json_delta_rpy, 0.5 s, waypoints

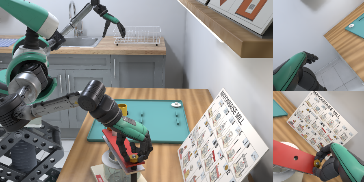R 321 -733 166, 1 0 -100, 99 -14 1, 19, tips 15 29 124, 24 63 125, 6 63 125, -10 40 65, -21 39 58. L 529 395 293, 0 1 -100, -94 34 1, 96, tips 15 12 123, 21 -106 124, 4 -106 125, -13 -107 122, -28 -104 102. Base. Camera 106 -1458 640, 28 90 -35, 96 -29 0

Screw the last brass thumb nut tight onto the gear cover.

{"right": {"position": {"x": 0.5, "y": 0.0, "z": -0.5}, "rotation": {"roll": 0.4, "pitch": -0.3, "yaw": -15.7}, "grip": 0.02, "thumb": {"thumb_x": 4.6, "thumb_y": 33.3, "thumb_z": -14.3}, "index": {"index_x": -2.7, "index_y": -17.4, "index_z": -6.4}, "middle": {"middle_x": -1.2, "middle_y": -17.1, "middle_z": -8.3}, "ring": {"ring_x": 0.1, "ring_y": -0.2, "ring_z": -5.7}, "little": {"little_x": 0.4, "little_y": 0.1, "little_z": -4.6}}, "left": {"position": {"x": -0.1, "y": 0.0, "z": 0.2}}, "base": {"forward": -0.1, "left": 0.1, "turn_left": 0.0}}
